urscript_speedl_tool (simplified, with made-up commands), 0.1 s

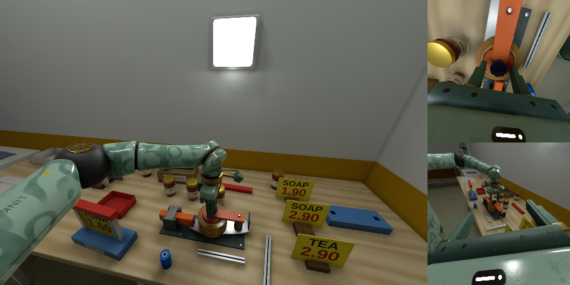R 341 205 124, -76 14 64, 59 -28 76, 110. L -5 429 380, 1 100 0, -23 0 -97, 50. Base. Camera 1357, 0 42 91, 100 0 0

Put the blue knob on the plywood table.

right: speedl(in_tool([0.000, 0.000, 0.000, 0.00, 0.00, 0.00]), a=5)
right: rq_move(0)
left: speedl(in_tool([-0.002, -0.001, 0.012, 0.01, 0.07, 0.90]), a=5)
left: rq_move(138)
set_base([0.000, 0.000, 0.00])
